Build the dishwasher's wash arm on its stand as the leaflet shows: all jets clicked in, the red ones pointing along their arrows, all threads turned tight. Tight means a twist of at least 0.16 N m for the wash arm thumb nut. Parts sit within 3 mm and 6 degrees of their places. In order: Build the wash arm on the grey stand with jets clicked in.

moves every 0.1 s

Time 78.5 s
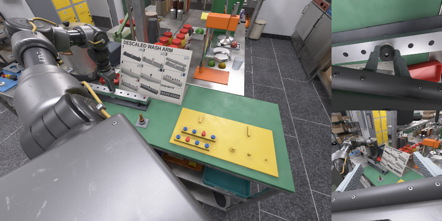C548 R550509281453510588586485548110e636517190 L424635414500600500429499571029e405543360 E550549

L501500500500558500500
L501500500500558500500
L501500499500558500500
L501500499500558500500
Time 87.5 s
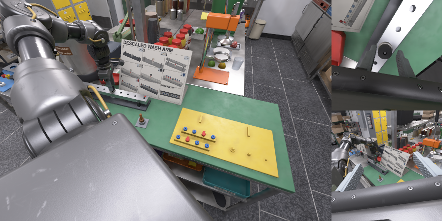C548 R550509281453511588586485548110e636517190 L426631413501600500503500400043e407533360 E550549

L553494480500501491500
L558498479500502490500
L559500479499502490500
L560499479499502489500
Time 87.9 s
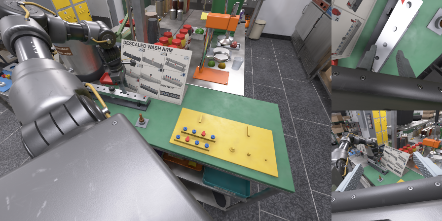C548 R550510281453510588586485548110e636517190 L447629405513599500500500400043e406534359 E550549

L560499479500502489500
L559499479500502490500
L559500478500501490500
L558500478499501489500
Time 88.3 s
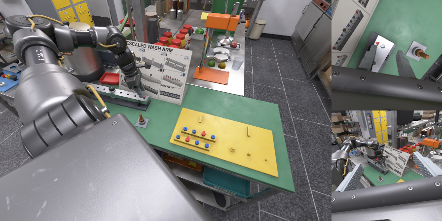C548 R550509281453510588586485548110e636517190 L473629396528596500498500400043e407543361 E550549

L559500477499502489500
L558500476499502490500
L557500475500502490500
L557501474500502490500
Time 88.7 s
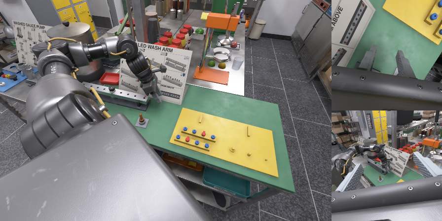C548 R550509281453511588586485548110e636517190 L497629386542591498495500400043e412562364 E550549

L556502472500502489500
L555503470499502489500
L553504469499502490500
L553504467499502490500
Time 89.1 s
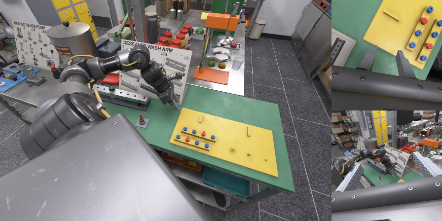C548 R550509281453511588586485548110e636517190 L519630374554584496492500400043e423578366 E550549

L551506465499502490500
L549507462499502489500
L546508460499501489500
L544509459499501490500
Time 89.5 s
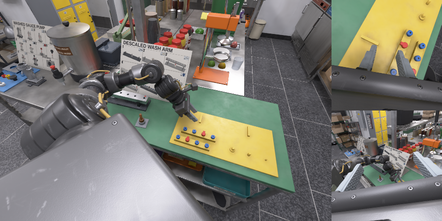C548 R550510281453511588586485548110e636517190 L539633359566575493490500400043e434593364 E550549

L543510459499502490500
L542511461499502491500
L533512470499501493500
L523511479500501495500
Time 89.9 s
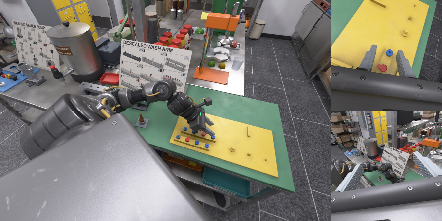C548 R550510281453511588586485548110e636517190 L556637344574567491488500401043e445607358 E550549

L511508489500500497500
hold
hold
hold
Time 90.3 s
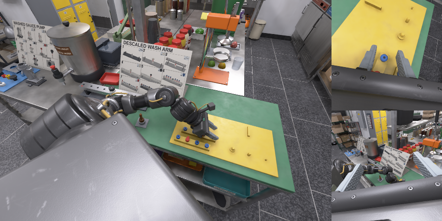C548 R550509281453510588586485548110e636517190 L559639341576565491488500401043e447611355 E550549

hold
L500507500500500500489
L500514500
L500517500
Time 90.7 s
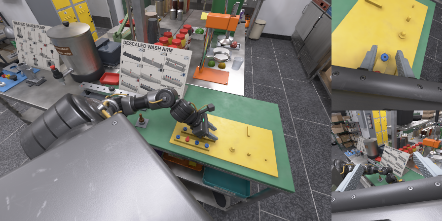C548 R550510281453510588586485548110e636517190 L559642341575565491488500401034e446612354 E550549

L500515500
L500510500
hold
hold
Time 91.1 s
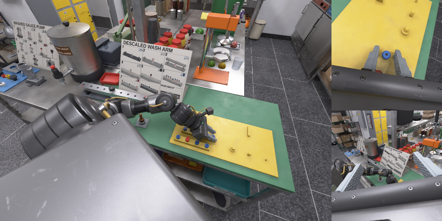C548 R550510281453510588586485548110e636517190 L559646341576565491488500401032e445614352 E550549

hold
L500500500500500500468
hold
hold
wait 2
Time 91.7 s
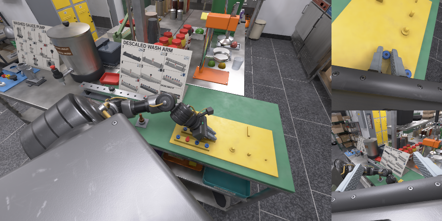C548 R550510281453510588586485548110e636517190 L559646341576565491488500401018e445614352 E550549

hold
L499495500
L499486500
L494476505500499500500
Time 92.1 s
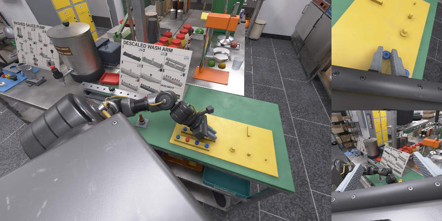C548 R550510281453510588586485548110e636517190 L559642341576565491488500401018e446613353 E550549

L485469514500497500500
L473471524500495501500
L463477531500493501500
L457483535500491501500
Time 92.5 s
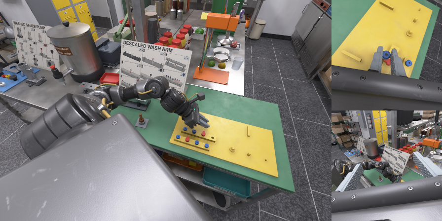C548 R550510281453510588586485548110e636517190 L547632352575566497496500400018e437602359 E550549

L455486537500490500500
L455489536500490501500
L454490535500489501500e452458496
L458491531500489501500
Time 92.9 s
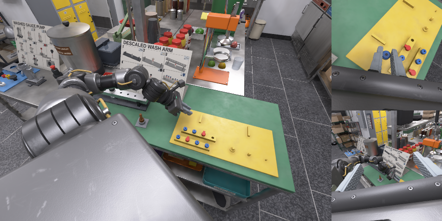C548 R550509281453510588586485548110e636517190 L531628365574566507509500400018e417586359 E550549

L468493522500491500500
L475495517500493500500e477458499
L477496515500493500500e482459499
L478496515500494500500e484468496
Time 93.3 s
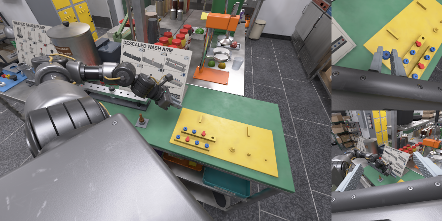C548 R550510281453510588586485548110e636517190 L518625373573567516522499402018e406569358 E550549

L478496513500494500500e482491488
L475496514501493500500e480512479
L473497515500492501500
L470497516500490501500
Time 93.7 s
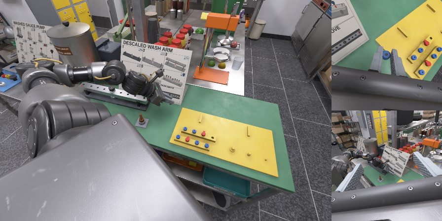C548 R550509281453510588586485548110e636517190 L509623379572566522529500404018e398570351 E550549

L461496521500487501500
L451496524500484501500
L445495526500482500500
L443496525500481500500
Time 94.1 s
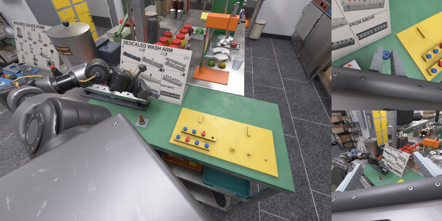C548 R550509281453510588586485548110e636517190 L488621389565566538551500414018e389578337 E550549

L442497524500480501500e486522463
L443499522500480501500
L443500520500479500500e492519467
L441500519500478500500e495521468
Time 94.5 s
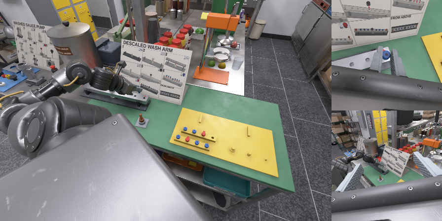C548 R550509281453510588586485548110e636517190 L468620397554567552570500428018e384585323 E550549

L441500518500477500500e497519472
L441501517500477500500
L440502516500476500500
L439502516501476500500
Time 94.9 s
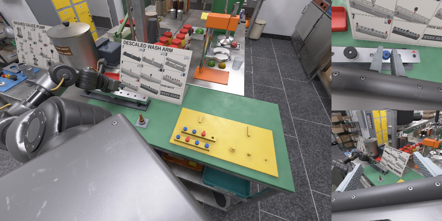C548 R550509281453510588586485548110e636517190 L441619405533566568590499457018e382590312 E550549

L440502516501476500500
L439502516500476500500e500507489
L440502516500476500500e506514495
L440502515500477500500e507514498
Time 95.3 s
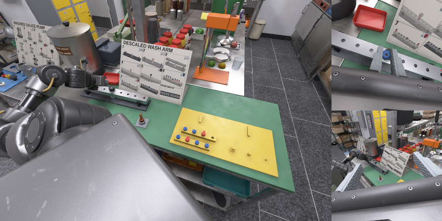C548 R550509281453510588586485548110e636517190 L417619412509565575599499488018e382593308 E550549

L440502515500477501500
L442505515500477501500
L449513513500479501500
L460521510501483500500
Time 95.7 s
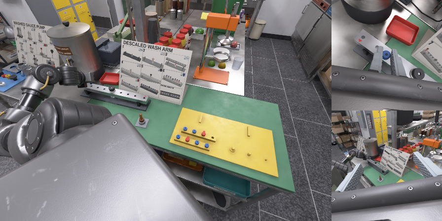C548 R550509281453510588586485548110e636517190 L394622418487565575598500517018e383595308 E550549

L476527505500490500500
L490526502500495500500
L498517500
hold
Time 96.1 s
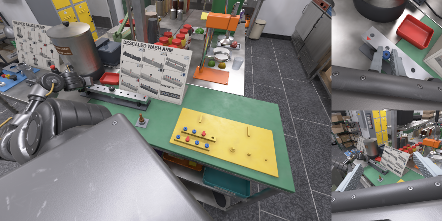C548 R550509281453511588586485548110e636517190 L389630419482565574597500524018e386599307 E550549

hold
hold
hold
hold
L499501508
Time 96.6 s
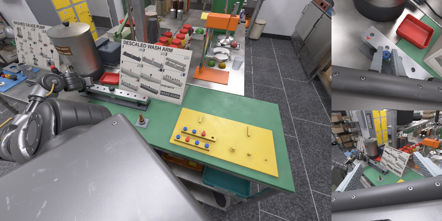C548 R550509281453510588586485548110e636517190 L390630419482565574597500524018e386599306 E550549

L498502517
L498504520
L498507517
L499510509
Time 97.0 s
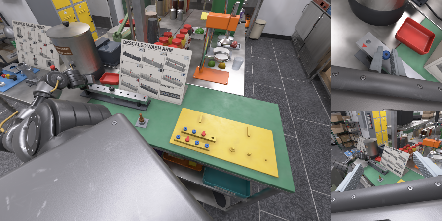C548 R550509281453511588586485548110e636517190 L389632426482565574597500524018e387598312 E550549

L500511503
L500510499
L500510499
L500510500
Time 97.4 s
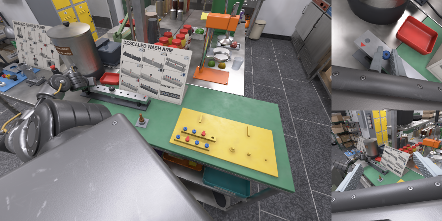C548 R550509281453510588586485548110e636517191 L389635427482564575597500524018e388600312 E550549

L500513500
Le504506499
hold
hold
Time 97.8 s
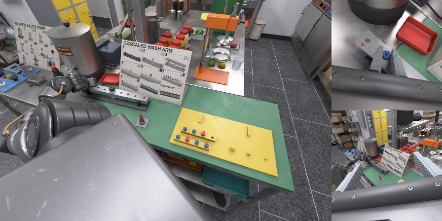C548 R550510281453510588586485548110e636517191 L389636427481563575597500524018e388601312 E550549

hold
hold
L500508500
L500504500
L500499500
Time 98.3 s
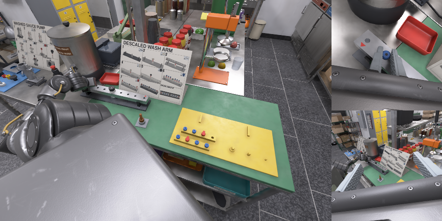C548 R550510281453510588586485548110e636517191 L389636426482564574597500524018e388601312 E550549

L500496500
L501495500
hold
hold
hold
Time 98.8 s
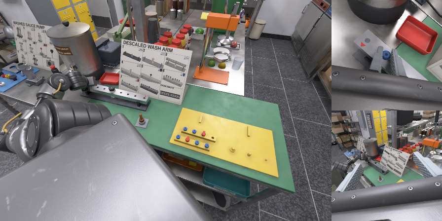C548 R550509281453511588586485548110e636517190 L389635426482565574597500524018e388600312 E550549

L500497499500500500514
hold
hold
hold
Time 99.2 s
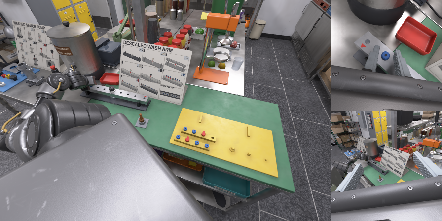C548 R550510281453510588586485548110e636517190 L389634426482565574597500524032e388600313 E550549

L500500499
L500492500500500500500
L503483499500501500500
L516476495500506500500
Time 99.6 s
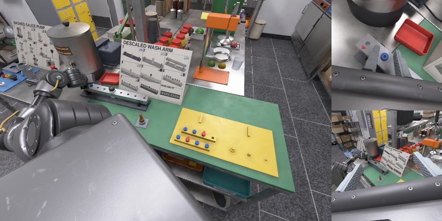C548 R550510281453511588586485548110e636517190 L390630426483565574597500523032e387598313 E550549

L532475491500513500500
L546482487500519500500
L554492484499522500500
L558499483499524500500e500502497
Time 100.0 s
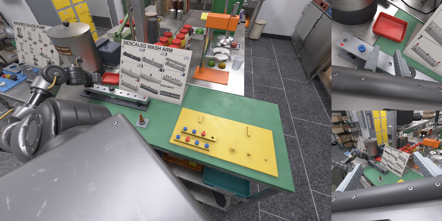C548 R550510281453510588586485548110e636517191 L408624421502565576600501497032e385596312 E550549

L559501483499525499500e501503499
L559501483499525499500e502501502
L560500482499525500500e501499505
L560500482499525500500
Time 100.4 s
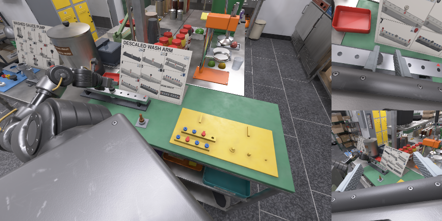C548 R550509281453510588586485548110e636517190 L432624414527566570593501464032e386596312 E550549

L560501482499524500500
L560500482499525500500
L560500482499525500500
L560500481499525499500
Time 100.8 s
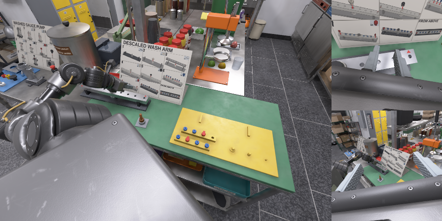C548 R550509281453510588586485548110e636517190 L456624406548567557576501435032e387595318 E550549

L560501480499525499500
L558501478500524500500
L558500477500524500500
L558501475500524500500
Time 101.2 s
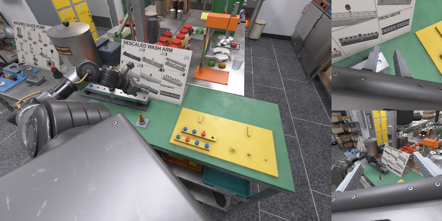C548 R550509281453510588586485548110e636517190 L479624398564567538551500414032e391592329 E550549

L556502475499523500500
L554503473499522500500
L553503470500521500500
L552504467500521499500
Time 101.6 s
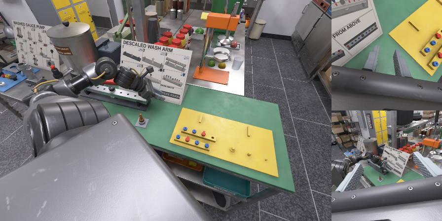C548 R550509281453511588586485548110e636517190 L501626386572568518524500403032e398588342 E550549

L550504466500520499500e525496528
L547505464500518499500e528501525
L546506461500517500500e531508522
L543508458500516500500e533516517
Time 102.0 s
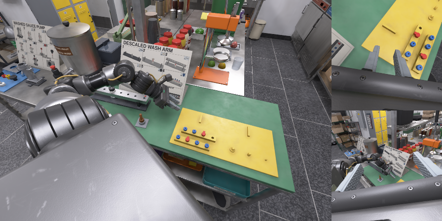C548 R550510281453511588586485548110e636517190 L519628372574568500499500400032e409588352 E550549

L540508456500514499500
L537509453499513499500
L535509451499512499500
L533510452500511499500
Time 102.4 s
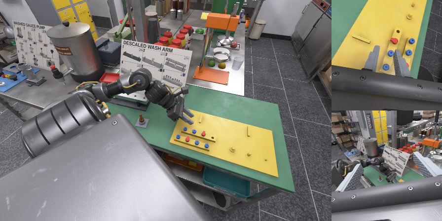C548 R550510281453511588586485548110e636517190 L532632355573567488483500401032e423598355 E550549

L532510452500510499500
L531510453500510500500
L530510455500510500500
L524511464500508500500
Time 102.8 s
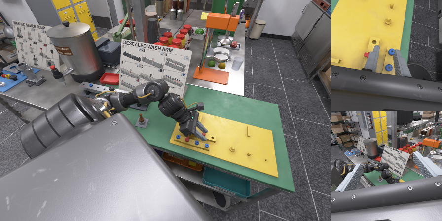C548 R550510281453511588586485548110e636517190 L546636334571567476468500405032e438609354 E550549

L516512475499506500500
L508508488
Le504507495
hold
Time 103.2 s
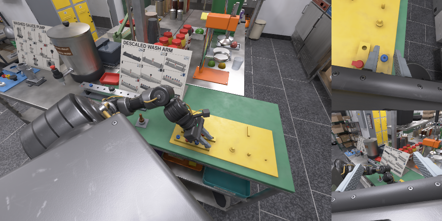C548 R550510281453510588586485548110e636517190 L549639330570566473465500406032e444613352 E550549

hold
hold
L500507500
L500514500
L499518499
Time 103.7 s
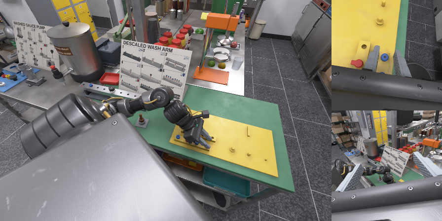C548 R550510281453510588586485548110e636517190 L549642330570566473465499406032e443615350 E550549

L499515500
L500509500
hold
hold
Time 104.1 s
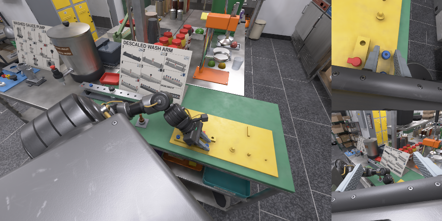C548 R550510281453510588586485548110e636517190 L549646330570566473465499406032e442617348 E550549

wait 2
L500500500500500500468
hold
L500500500
hold
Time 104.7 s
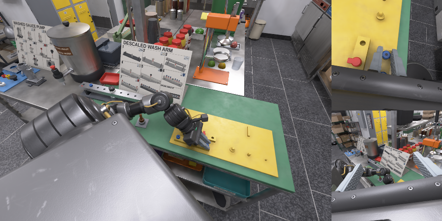C548 R550510281453510588586485548110e636517190 L549646330570566473465499406018e442617348 E550549

hold
hold
L499495500
L499486500
L496476507501498500500
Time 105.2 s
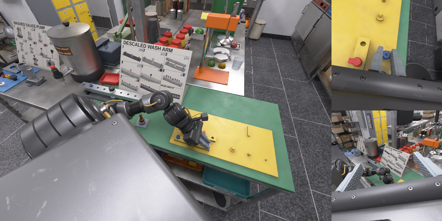C548 R550510281453510588586485548110e636517190 L549645330570566473465499406017e443615349 E550549

L488470519500496500500
L479470532500494500500
L472477542500492500500
L467483546500490500500
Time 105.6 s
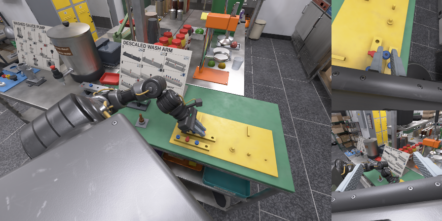C548 R550510281453510588586485548110e636517190 L542633341572567480473500404017e434605356 E550549

L464487548500488500500
L463488546500487500500e457470497
L462489545500486500500e457471493
L459489544500485500500e457471489
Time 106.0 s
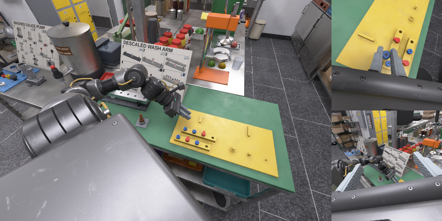C548 R550509281453510588586485548110e636517190 L527627360574567492490499400017e416592355 E550549

L457490542501484500500e459474484
L455491540501482500500e463483478
L453492538500481501500e468494474
L450493536500480501500
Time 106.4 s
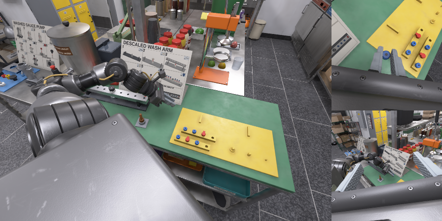C548 R550509281453510588586485548110e636517190 L509623376574567510514500401017e401585347 E550549

L449494534500479501500
L446496532500478501500
L444497530500477500500
L443498527500477500500
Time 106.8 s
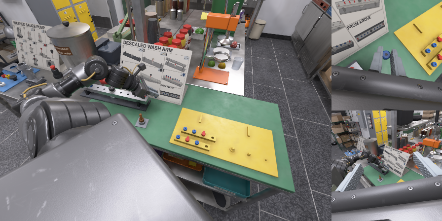C548 R550509281453510588586485548110e636517190 L488621390568567531542500409017e392588334 E550549

L441498525500476500500
L441499522500475501500
L441500519500474501500
L440501517500474501500
